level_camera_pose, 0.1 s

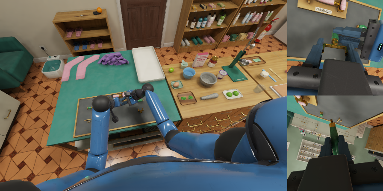R -162 691 396, -84 53 -13, 40 44 -81, 17. L -173 631 358, 3 87 49, 97 -14 19, 52. Base. Camera 839, 0 83 55, 100 0 0
R459673349416553487540544419017 L457658339503587549597486519052 B500500500

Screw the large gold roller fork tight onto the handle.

R459673349416553487540544419000 L457658339502587549600497501040
